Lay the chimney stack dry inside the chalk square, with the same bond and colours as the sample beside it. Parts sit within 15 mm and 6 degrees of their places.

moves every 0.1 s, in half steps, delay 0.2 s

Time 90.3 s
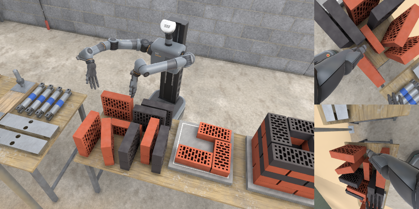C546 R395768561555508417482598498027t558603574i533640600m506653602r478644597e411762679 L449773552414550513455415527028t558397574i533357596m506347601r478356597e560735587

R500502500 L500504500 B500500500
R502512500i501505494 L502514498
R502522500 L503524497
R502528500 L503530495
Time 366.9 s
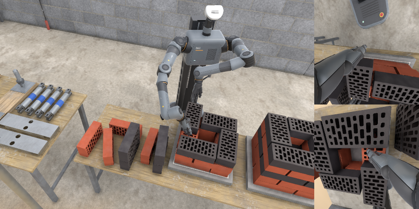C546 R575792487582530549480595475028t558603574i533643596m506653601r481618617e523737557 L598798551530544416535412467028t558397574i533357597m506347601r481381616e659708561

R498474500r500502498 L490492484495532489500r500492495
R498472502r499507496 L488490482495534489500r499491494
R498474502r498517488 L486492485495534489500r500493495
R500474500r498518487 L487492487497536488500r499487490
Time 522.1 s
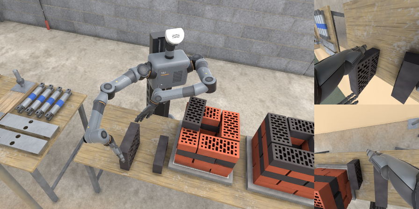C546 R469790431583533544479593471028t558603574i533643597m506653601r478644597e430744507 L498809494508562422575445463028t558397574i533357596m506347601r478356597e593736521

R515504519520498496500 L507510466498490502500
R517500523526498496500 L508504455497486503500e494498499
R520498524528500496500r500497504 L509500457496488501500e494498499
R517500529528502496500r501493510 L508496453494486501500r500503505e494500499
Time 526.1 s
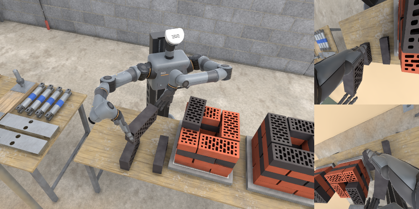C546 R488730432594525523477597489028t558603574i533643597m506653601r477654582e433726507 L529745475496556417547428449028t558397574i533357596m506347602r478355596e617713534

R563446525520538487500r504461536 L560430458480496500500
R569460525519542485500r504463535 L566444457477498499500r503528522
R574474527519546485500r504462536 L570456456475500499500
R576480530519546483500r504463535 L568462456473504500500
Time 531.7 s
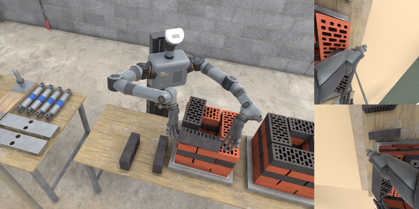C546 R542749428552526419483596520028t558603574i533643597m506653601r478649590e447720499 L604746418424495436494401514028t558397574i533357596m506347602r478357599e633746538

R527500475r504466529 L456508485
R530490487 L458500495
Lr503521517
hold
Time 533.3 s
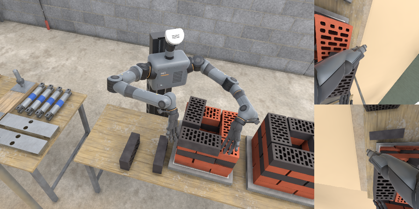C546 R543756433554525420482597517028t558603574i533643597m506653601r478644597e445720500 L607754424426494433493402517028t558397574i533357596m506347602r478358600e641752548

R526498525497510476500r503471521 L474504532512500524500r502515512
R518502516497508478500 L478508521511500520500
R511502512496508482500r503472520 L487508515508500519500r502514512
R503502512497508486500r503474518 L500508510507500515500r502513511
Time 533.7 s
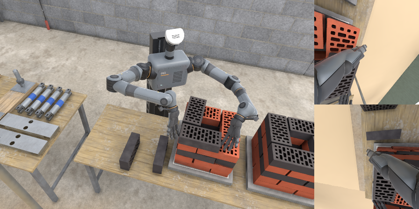C546 R544759438555525420482597517028t558603574i533643597m506653601r479641600e443720501 L609756429427494432492402516028t558397574i533357596m506347602r479359601e645754553

R494500512498506490500r503476516 L510504508506500509500
R488486511498504492500r503479513 L518490506503500505500r501508506
R484468510501502494500r502486508 L524470505503498503500r501501501
R487444505501502496500r501496503 L517446504502498502500r499493494
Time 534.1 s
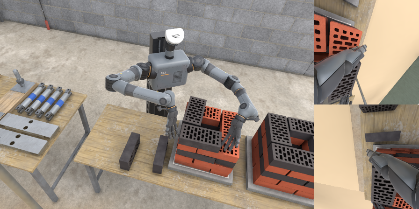C546 R541759441555524420481597517028t558603574i533643597m506653601r481620616e441720502 L612756431426495432493401515028t558397574i533357596m506347602r480371610e645754554

R492428500500500498500r500504498 L505428505500498500500r499487489
R488426492498492500500r498520487 L491428514500494498500
R480436486498486500500r498519486 L479436527501490496500r499492493
R472454477496478501500r498517487 L468454540500486492500r500496496
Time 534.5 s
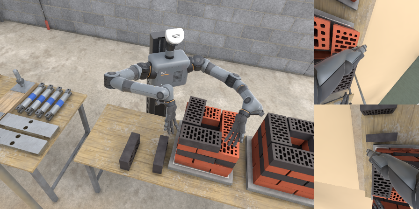C546 R539744440558524423481597516029t558603574i533643597m506653601r480628611e439718505 L613743433429496430491401515028t558397574i533357596m506347602r478358600e646747554

R469474472497470503500r499510491 L456472551502480489500e525460548
R468486468495466503500r499508492 L447488557504478489500r500498497e524454550
R468494466495464503500 L441496558504478489500r500498498
R470496468495464503500r500502497 L437500557504478491500r500498498
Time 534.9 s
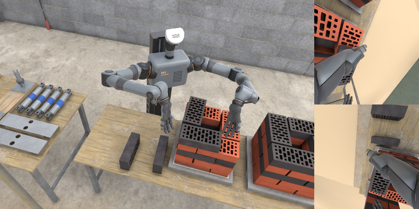C546 R532739435574524437476597508028t558603574i533643597m506653601r478643599e434719509 L603738444440503420481402511028t558397574i533357596m506347602r478357599e651738564

R475496469494462501500 L435498558506476490500
R477498470494462501500e494510501 L433500556508476490500r500499498
R479496472492462502500 L430498553508478490500
R484496475492462502500 L427500551508478492500
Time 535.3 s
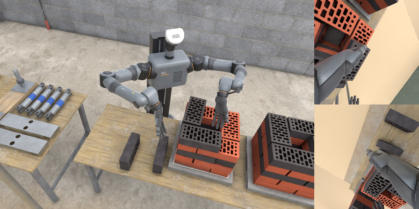C546 R527738429588523459474596498028t558603574i533643597m506653601r478644597e432722509 L589738456456510411472404503028t558397574i533357596m506347602r478356598e652729568

R487500478494462501500 L425500548509476494500r500499498
R490498482494464501500 L422500544509476494500r500499498
R490498484494464501500 L420500545509478494500r500498497
R493496485494462499500 L419500543509478496500
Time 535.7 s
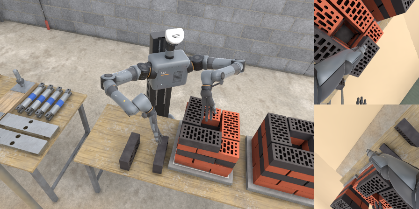C546 R525738425596523482475596488028t558603574i533643597m506653601r478644597e434726506 L576738465471517406467406493028t558397574i533357596m506347602r478358600e646722559

R493496489494462499500 L418502539512478497500r500497497
R496498493494464499500 L416502535512478497500
R497498497494464499500 L415502531510478498500r500497497
R498496500493462497500 L413502532510478498500r500498497
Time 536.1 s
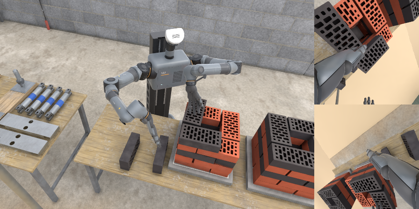C546 R524737424597522512481595476028t558603574i533643597m506653601r478644597e440729501 L556739475490526404466408479028t558397574i533357596m506347602r478356598e632714544

R499498504493462497500 L414502529510478500500
R500504508493466497500 L419508524508480500500e406470464
R500514508495470497500 L427518521506482501500r500499498e414464480
R500534508498476498500 L442536515506486501500r500499498e431482485
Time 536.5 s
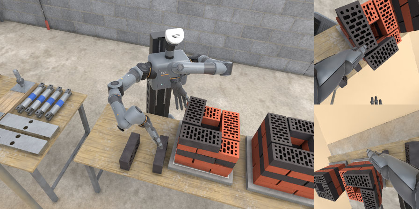C546 R523737425592521534490594468028t558603574i533643597m506653601r478644597e447730496 L540740480504531405469410469028t558397574i533357596m506347602r478357599e611708533

R501554506498482500500 L459556509504490501500r500498497
R502578502498490500500 L478580503
R502596500500496500500 L492596500r500497497
R500604500500498500500 L498604500500500502500
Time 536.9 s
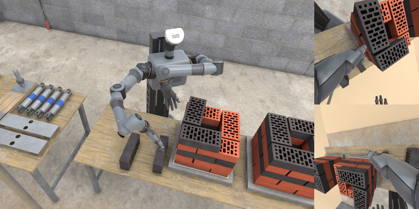C546 R523749427586521546495594466028t558603574i533643597m506653601r478644597e449736494 L531752483512534407472411464028t558397574i533357596m506347602r478358600e599708529

R500606502 L498606500r500497497
R500608502e489536507 L500608500r500498497
R500608500e494536508 L500608500
R500608500e500540502 L500608500
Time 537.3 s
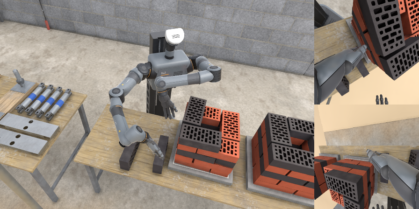C546 R523772427586521547496594465028t558603574i533643597m506653601r478644597e446745496 L531775483512534407473411464028t558397574i533357596m506347602r478356597e597718525

R500608498 L500608500r500499498
R500598498 L500598502
R500586500 L502586502
R500568502 L500568502
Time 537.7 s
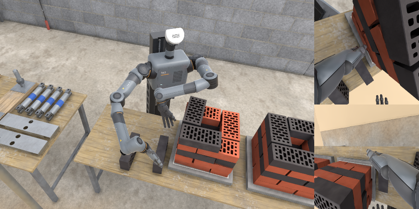C546 R523798427586521547496594466028t558603574i533643597m506653601r478644597e447754496 L530801483512534407473411464028t558397574i533357596m506347602r478358600e594729522

R502548502 L500548500
R500526500 L500526502
hold
hold
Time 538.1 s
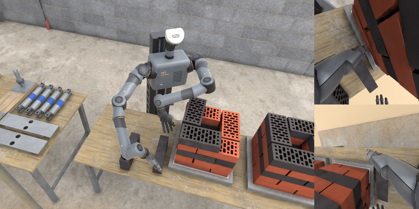C546 R523807427586521547496594466028t558603574i533643597m506653601r478644597e449759496 L531810483512534407473411464028t558397574i533357596m506347602r478358600e592735521

L500498500
L500500500
R498508498 L498506500
R494518499 L495516503502502500500
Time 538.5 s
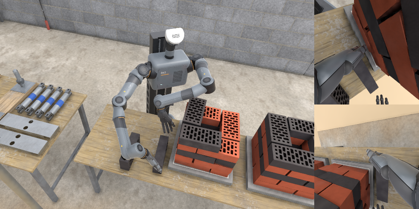C546 R523807427586521547496594465028t558603574i533643597m506653601r478644597e449759496 L531810483512534407473411464028t558397574i533357596m506347602r478358600e592735521

R494530501 L493528506
R494540501 L493538506
R496548501 L497544503
R500546500502500500500 L498542498
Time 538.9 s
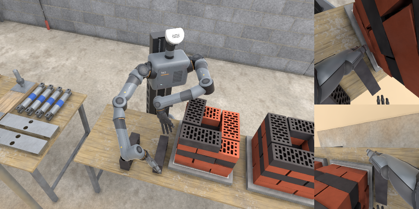C546 R522813428586521547496594466028t558603574i533643597m506653601r478644597e450762496 L529816484511535407473411463028t558397574i533357596m506347602r478358600e590738520

R506534507508500498500 L500532490497500503500
R510520516512498497500 L500518482491500504500
R515506523520496498500 L498504472486500503500
R516498527526494496500 L496494464484500503500r500499498
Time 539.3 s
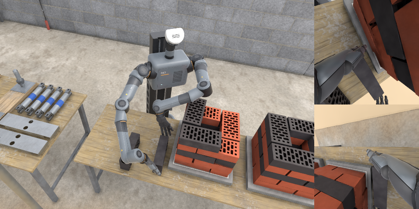C546 R523821430585517549497596472028t558603574i533643597m506653601r478644597e454766496 L529823481511531406474409467028t558397574i533357596m506347602r478357599e588742520

R519498529526494496500r500499502 L496488456482500504500r500501500
R517502531526496496500r501496507 L497488449480498504500r501504505
R515502531524500499500r501492512 L500488453m500504504r501506508
R514502528r501489517 L501484459480496502500m500506508r501509512
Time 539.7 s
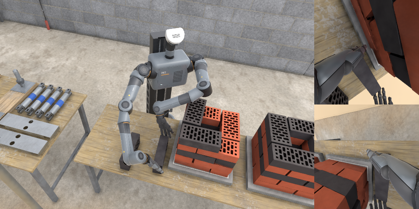C546 R526818432583511555501598479029t558603574i533643597m506653601r477656579e459767494 L528821477509529405474408469032t558397574i533357596m506341593r477347584e587742520

R514494526524506499500m500501499r502487521 L502478463478496503500m500508511r501510514
R515486523m500501499r502484524 L504470464m500511514r501512516
R517480521r502482527 L507466466m500511515r502516520
R517478523m500499501r503480529 L505466468m500512515r502515519
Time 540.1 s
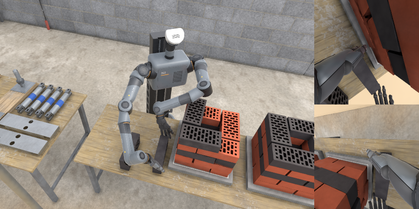C546 R526817432582511556501598479030t558603574i533643597m506656598r476657575e458766494 L528820476508529405473409470032t558397574i533357596m506339590r477346582e588740520

R518482525m500498502r503477532 L502472471481494506500m500513517r502519522
R520488524522508499500r503475534 L502478473r502520524
Rm500497503r503472535 Lm500519522r503523527
Rm500495505r504470536 Li500501502m500517520r503524528
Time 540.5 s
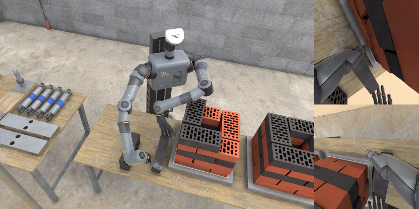C546 R526815432582512556500598480030t558603574i533643597m506656598r476657576e458765494 L529818475508529405474408470033t558397574i533357595m506338589r477345580e589739520

Rm500495505r504468537 Lm500519521r503526529
Rm500496504r504465538 Lm500519521r503527529
R518490527r504464538 Li500500501m500520522r503528530
Lm500520522r503529530
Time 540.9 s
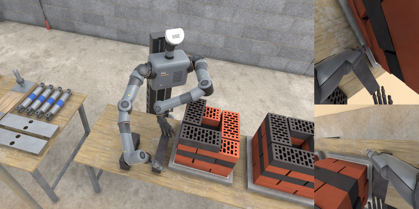C546 R526815432582513556499598479028t558603574i533643597m506653600r477656579e458765494 L529818476509530405473409469032t558397574i533357597m506340592r477347583e589739520

L499482469m500521522r503530531
Rr504464537 Lm500522522r503531530
R517492529 L497482468i500501500m500523522r504532530
Rr504465536 Li500499499m500523522r504533530
Rr504464537 Li500499498m500524522r504534530
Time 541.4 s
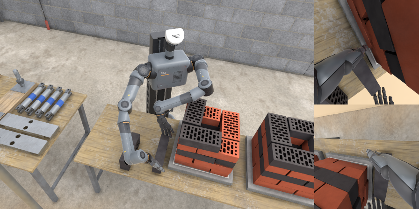C546 R526815431582513556499598478028t558603574i533643597m506652601r477656580e458765494 L529818476509531405473409468030t558397574i533358598m506343596r477349587e589739520

L500480465m500524522
R521482530m500499503r504465536 L500470465i500498497m500525522r504534529
R521464530r504464537 L500452465m500525522
R519440531m500497504r504465536 L500430465m500526523r504534528
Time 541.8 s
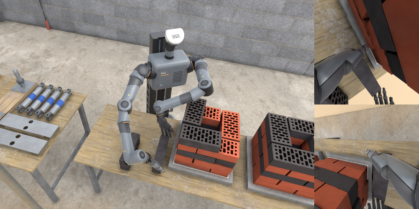C546 R526815431582514556499597477028t558603574i533643597m506652601r477655580e457764494 L529818477508532406473409467028t558397574i533360600m506345599r478351590e590739520

R517420529528510496500m500497503r504464537 L503410467473492508500m500526523
R516404525527512494500m500498502r504465536 L502392465471492509500m500527522r503531526
R513392524527514494500r504464536 L504382462469492509500m500526521r503531526
R509386521527516494500m500497503r504465536e472460502 L506376462470490511500m500525520r503531525
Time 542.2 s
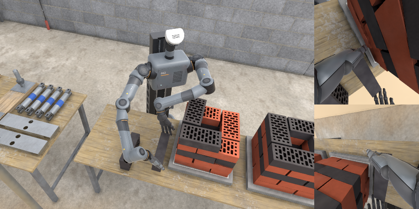C546 R525803431582514555499597477028t558603574i533643597m506653602r477655580e453758494 L529806477509532406474409467028t558397574i533359599m506347601r478352593e593731521

R506386519527516492500r504464537 L508374461468488513500m500525520r504532525
R508384517528516490500r504465536 L508372461466488514500
R507382515528516490500r504464536 L508374461466488514500e515442519
R505382515526518490500r504465536 L510374461467488516500m500523518r503531525
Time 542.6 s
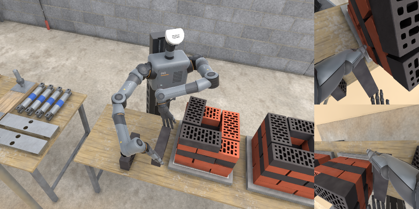C546 R523781428586513550499597476028t558603574i533643597m506653602r477655580e448749494 L531784475511529405477408469026t558397574i533359599m506349604r478353593e598721524

R505380515526518490500m500498502r504464536 L508374463467488516500
R507380515526518490500r504465536 L506374464467488516500
R507378515526516490500r504464536 L506374464469488515500
R505378515524516488500r504465536 L507374466469488515500m500520515
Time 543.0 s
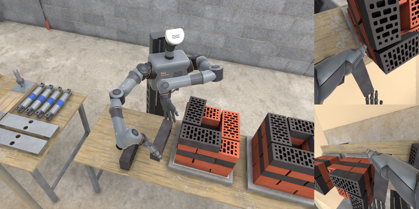C546 R519756424590511543499597476028t558603574i533643597m506652602r477655580e448740495 L533758472513524404482405473025t558397574i533359599m506351606r478353593e602711528

R507378515524518488500r504464536 L507376466467490518500m500516512
R505380513524518488500r504465536 L507378466467490518500m500515511
R503386512524518487500m500499502r504464536 L507384466467490518500m500513510
R499400506523522485500r504465536 L507398459467490520500
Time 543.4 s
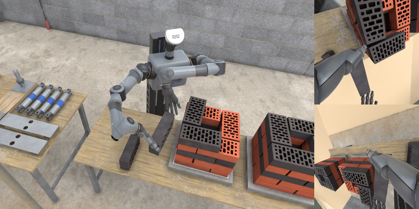C546 R516734421593510536499597476028t558603574i533643597m506652602r477655580e451732494 L535735469513521403485404477024t558397574i533359599m506354608r478353593e604703533

R491416498523528483500r504464536 L508416453466492522500
R482436492522532481500m500499500r504465536 L508438445464494522500m500510507
R474456485520536479500m500499501r504464536 L508456435463498525500m500508506
R470468484519540477500r504465536 L506468427463502525500
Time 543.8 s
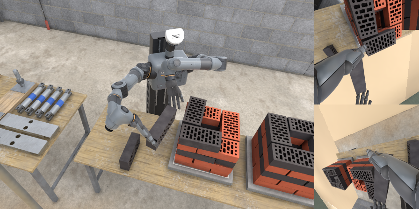C546 R511720417597507525500597475028t558603574i533643597m506652602r477655580e451727494 L537721465511517402489402482023t558397574i533359599m506356610r478353593e605700535

R470472484519542475500 L501476424465506526500m500505504
R472474486519540473500m500500499e448512532 L497478425467510526500m500502502
R473472488516540472500m500501499 L494478428468514523500m499500500
R475474491516540472500 L488478429468516523500m500498498
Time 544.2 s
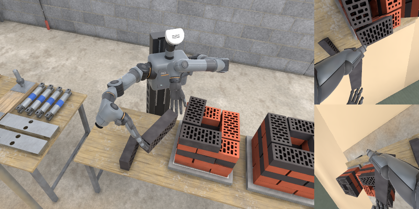C546 R499718408600500500500596472028t558603574i533643597m506652603r477655580e442728499 L539719452501508400495400492021t558397574i533359599m506360614r478352593e611705534

R476474493514540472500m500501499r504465535 L484478428471518525500m500496497
R480476494514538472500 L478476429473520525500m500495496
R485474497514534470500 L477476435473518525500m500491492
R495476503514528470500 L476476446475514524500m500491491
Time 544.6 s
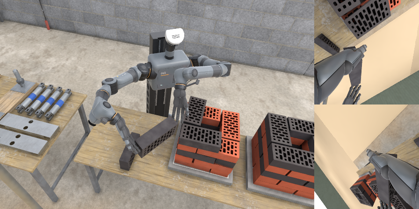C546 R487717401596492474499595468028t558603574i533643597m506653602r477653584e433730506 L539718437481501402499400500022t558397574i533359599m506357611r478352592e613712532

R506476507512522473500 L476474458477508524500
R517474513513514475500 L477474472481502523500r504532526
R524474517
L479474497483494524500m500499499
